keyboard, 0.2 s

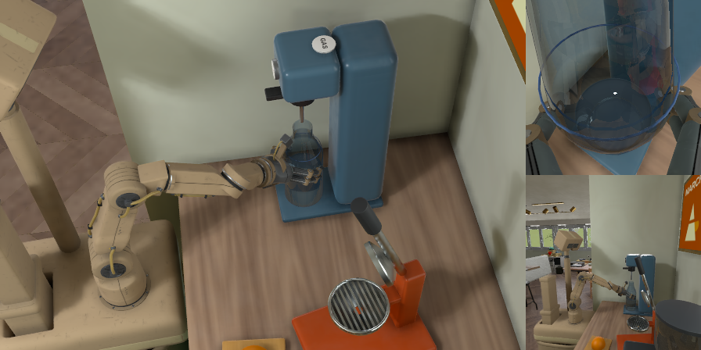R 15 1395 1053, 63 51 58, 68 0 -73, 82, tips 0 -50 122, 10 45 123, -10 47 123. Camera 1540, -4 81 59, 100 5 0

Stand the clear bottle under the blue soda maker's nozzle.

> z2 thumb 0 -1 0 index 0 1 0 middle 0 1 0
